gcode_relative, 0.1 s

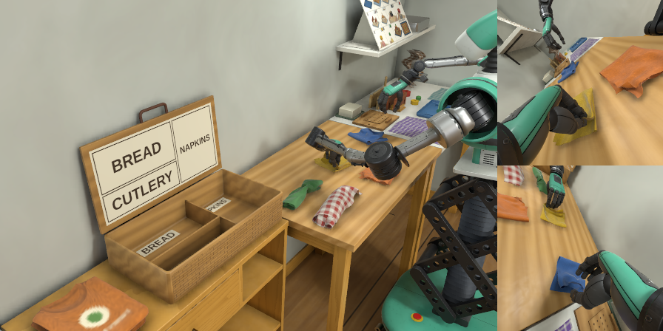R 460 -289 944, 2 1 -100, 70 71 2, 31, tips 15 24 124, 21 69 126, 4 70 125, -12 70 121, -27 72 109. L 510 112 831, -1 -26 -97, 6 96 -26, 0, tips 12 -38 125, 20 -49 125, 4 -46 125, -13 -47 122, -28 -49 109. Base. Camera -218 1688 1712, 53 -71 -46, -80 -59 0

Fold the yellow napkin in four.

T1 G91 G1 X0.0 Y0.0 Z0.0 A0.0 B0.0 C0.0 S30.5
T2 G91 G1 X-0.8 Y-0.3 Z-0.5 A-1.3 B0.1 C2.6 S0.0
